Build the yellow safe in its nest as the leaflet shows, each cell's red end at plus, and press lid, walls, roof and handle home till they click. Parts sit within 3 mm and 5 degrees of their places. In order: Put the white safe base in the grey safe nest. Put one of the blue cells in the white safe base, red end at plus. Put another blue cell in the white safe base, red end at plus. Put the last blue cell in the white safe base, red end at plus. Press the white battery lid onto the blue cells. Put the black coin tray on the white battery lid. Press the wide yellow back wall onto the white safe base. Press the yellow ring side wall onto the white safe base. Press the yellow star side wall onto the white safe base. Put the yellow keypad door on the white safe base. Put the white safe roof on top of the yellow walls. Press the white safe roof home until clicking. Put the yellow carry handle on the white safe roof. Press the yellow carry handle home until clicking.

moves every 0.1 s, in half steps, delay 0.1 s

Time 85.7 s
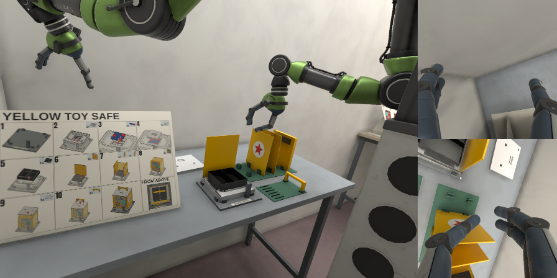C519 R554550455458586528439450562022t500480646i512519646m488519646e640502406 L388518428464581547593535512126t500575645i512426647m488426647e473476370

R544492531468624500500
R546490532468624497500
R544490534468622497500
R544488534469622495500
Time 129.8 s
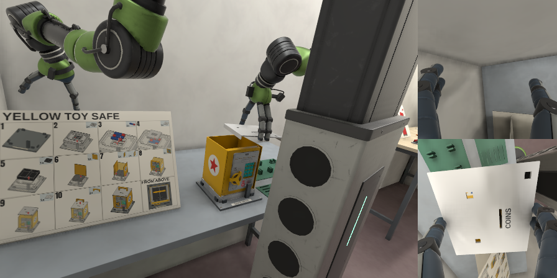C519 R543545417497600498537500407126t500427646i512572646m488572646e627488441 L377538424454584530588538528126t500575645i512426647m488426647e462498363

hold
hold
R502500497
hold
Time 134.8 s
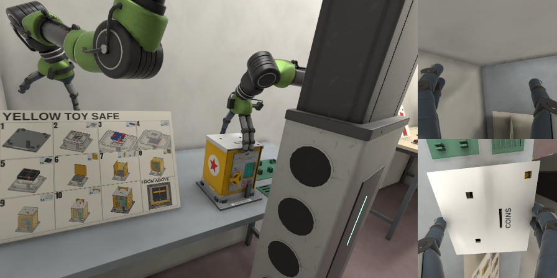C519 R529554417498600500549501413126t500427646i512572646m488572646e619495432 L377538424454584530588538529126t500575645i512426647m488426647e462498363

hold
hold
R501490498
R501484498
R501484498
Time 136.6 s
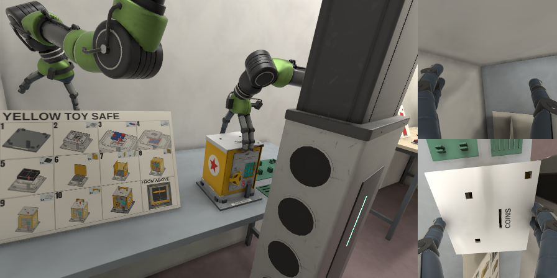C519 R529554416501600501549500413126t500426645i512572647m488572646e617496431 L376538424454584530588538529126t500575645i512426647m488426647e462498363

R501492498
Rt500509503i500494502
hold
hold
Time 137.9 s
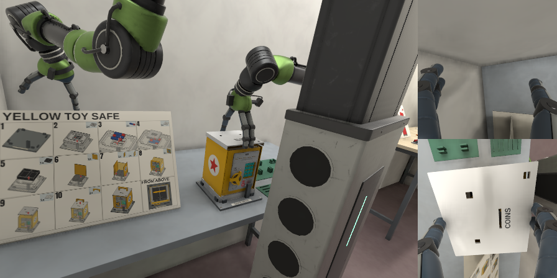C519 R529552416501600501548500413126t500426645i512572647m488572646e617495431 L376538424454584530588538529126t500575645i512426647m488426647e462498363

R501498498508500503500
R502498497511500505500
R502498497513500506500
R502502497
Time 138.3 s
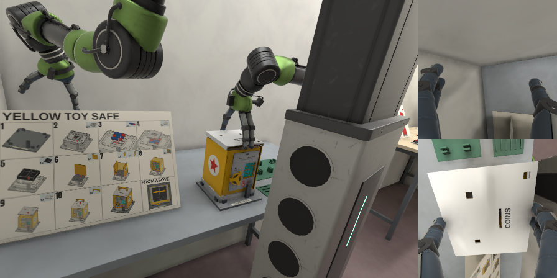C519 R529551416499600505548505413126t500426645i512572647m488572646e616496433 L376538424454584530588538529126t500575645i512426647m488426647e462498363

R501504498
R503508500
R503508500
R503508500
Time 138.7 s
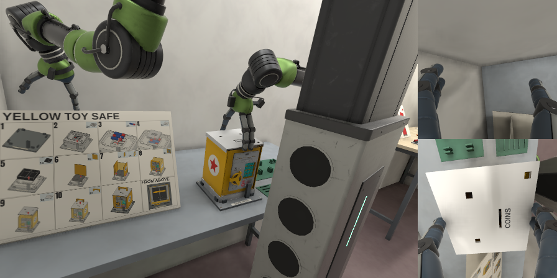C519 R529552416498600508548508413126t500426645i512572647m488572646e616496435 L376538424454584530588538529126t500575645i512426647m488426647e462498363

R501508498
hold
hold
hold
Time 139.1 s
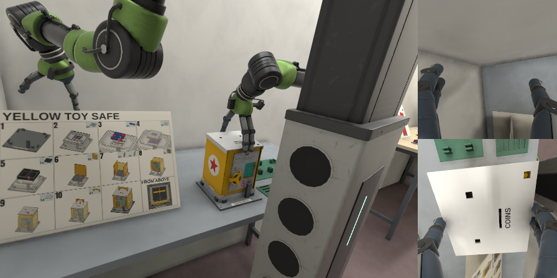C519 R529554416498600508549508413126t500426645i512572647m488572646e616496434 L377538424454584530588538528126t500575645i512426647m488426647e462498363

hold
R501500498
R501502498499500502500
R501502498497500500500
R501504498496500499500
R501504498494500498500
R501504498494500498500
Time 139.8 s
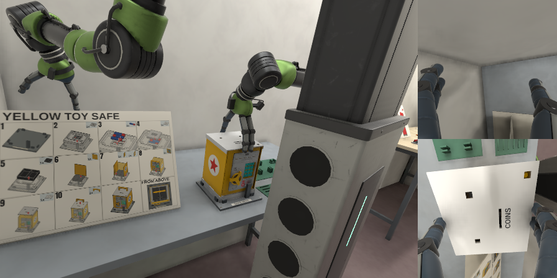C519 R529554416498600506549506413126t500426645i512572647m488572646e616495434 L377538424454584530588538529126t500575645i512426647m488426647e462498363

R501504498494500498500
R501504498497500498500
R501504498497500498500
R501504498497500498500
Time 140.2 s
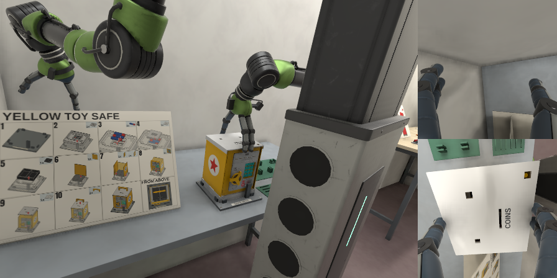C519 R529555416500600502549502413126t500426645i512572647m488572646e617495432 L377538424454584530588538529126t500575645i512426647m488426647e462498363

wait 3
Rt500507503i500496501m500496502
R501500498t500502501i500499501m500499501
Rt500499500i500501500m500501500
R501496498t500498500i500502500m500502500
R501480498t500497499i500503499m500503499
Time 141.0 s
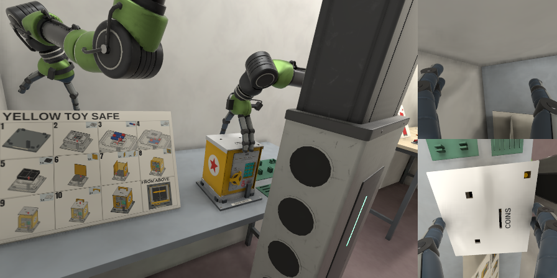C519 R529555416501600501549500413126t500425645i512573647m488573646e617495431 L377538424454584530588538529126t500575645i512426647m488426647e462498363

R501466498t500496498i500504498m500504498
R501468498t500497498i500502498
Rt500499499i500502499m500502499
hold
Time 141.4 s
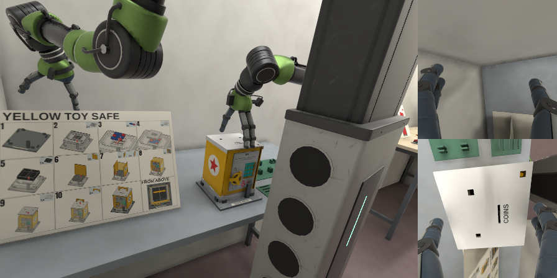C519 R529551416501600501549500413126t500421643i512577645m488577645e617495431 L376538424454584530588538529126t500575645i512426647m488426647e462498363

hold
hold
R503500500t500506502i500491502m500492502
R503502500499500502500t500510502i500487502m500488502
R503504500
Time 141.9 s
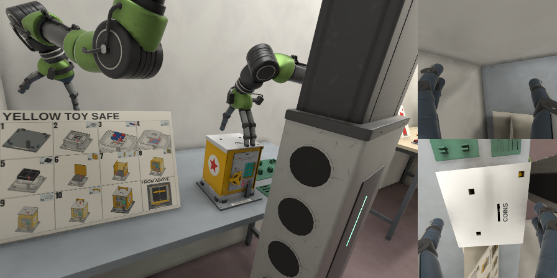C519 R529550416501600501549501413126t500424644i512574646m488574646e617495431 L376538424454584530588538529126t500575645i512426647m488426647e462498363

R503504500t500514501i500487501m500487501
R501504498t500513500i500488500m500488500
R501504498t500512500i500489500m500488500
R501504498t500511500i500490500m500490500
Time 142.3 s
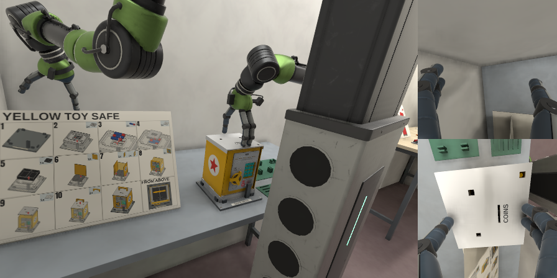C519 R529551416500600500549500413101t500440646i512558647m488558647e618495431 L376538424454584530588538529126t500575645i512426647m488426647e462498363

Rt500509501m500493501
R503504500t500503500i500498500m500498500
R503504500t500508500i500495500m500494500
R503510500t500519499i500485500m500484500
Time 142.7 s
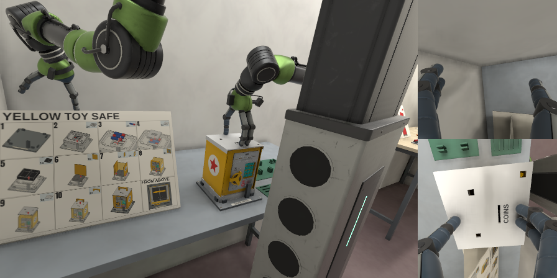C519 R529551416500600500549500413086t500449646i512551647m488552647e618495431 L376538424454584530588538529126t500575645i512426647m488426647e462498363

R503516500t500527497i500478499m500478499
R503520500t500494500i500501500m500502500
R503524500t500484500i500508500
Rt500476500i500514500m500514500
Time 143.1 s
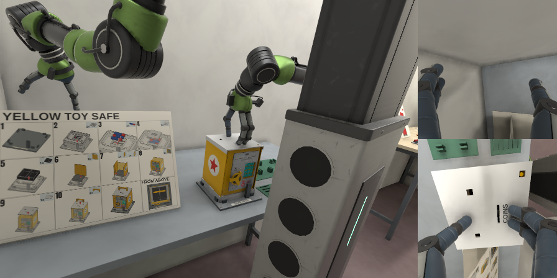C519 R529552416500600500549500413059t500464645i512540646m488539646e618495431 L377538424454584530588538529126t500575645i512426647m488426647e462498363

R503518500t500481499i500514500m500514500
R506508499t500487499i500514500m500514500
R507496497i500514500m500514500
R507484497t500497500i500511500m500512500
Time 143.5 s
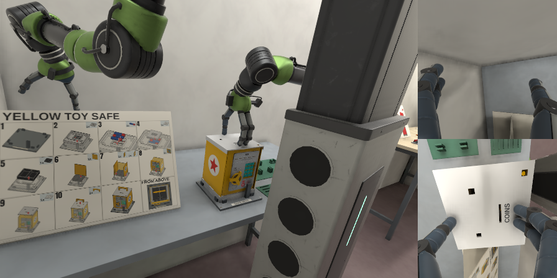C519 R528552416500600499549499413092t500441645i512550646m488550646e618495430 L376538424454584530588538528126t500575645i512426647m488426647e462498363

R504474498t500502501i500501501m500501501
R503476500t500518502i500484501m500484501
Rt500533499i500471499m500471499
Rt500541494i500466496m500466496
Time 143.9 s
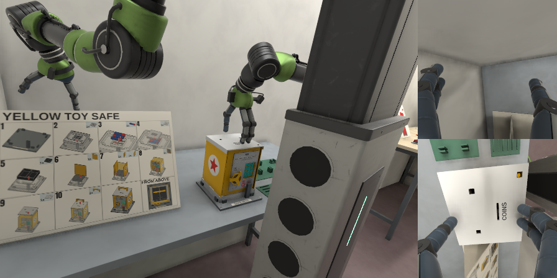C519 R529549416500600500549500413083t500449646i512549647m488549647e618495431 L377538424454584530588538529126t500575645i512426647m488426647e462498363

R501498498t500498500i500503500m500503500
Rt500481501i500517501m500516501
Rt500475502m500521501
Ri500511500m500511500
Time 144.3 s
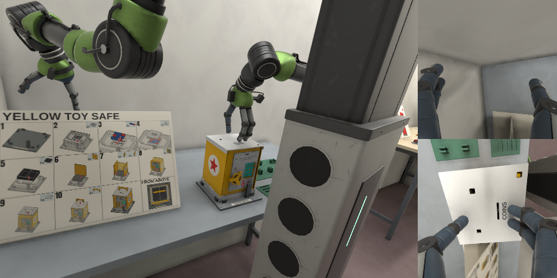C519 R529548416500600500549500413075t500454646i512546647m488545647e618495431 L376538424454584530588538529126t500575645i512426647m488426647e462498363

hold
Rt500498500m500502500
R508494506498506499500t500509500i500491500m500491500
R519482518496516495500t500512500i500489500m500489500
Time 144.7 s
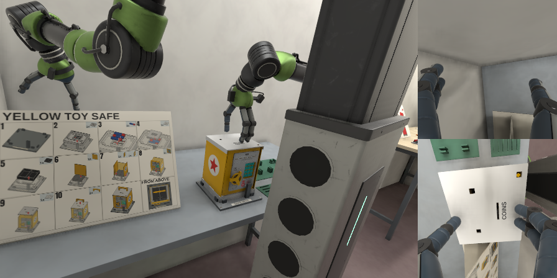C519 R529548416500600500549500413083t500449645i512549647m488549647e618495431 L376538424454584530588538529126t500575645i512426647m488426647e462498363

R541478542492540487500t500512500i500489500m500488500
R569484569488568482500t500512500i500488500m500488500
R592496588487590476500t500512500i500488500m500488500
R602510595489604475500t500512500i500488500m500488500
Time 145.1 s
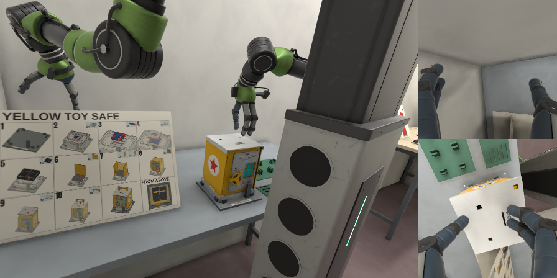C519 R536546424506600494525493403054t500464646i512536647m488535647e621494426 L376538424454584530588538528126t500575645i512426647m488426647e462498363

R602524592491610474500t500503499i500497499m500497499
R599542588493616475500t500513496i500489497m500489497
R593560583491620474500t500501500i500498500m500499500
R589574578489620477500t500512497i500490498m500490498
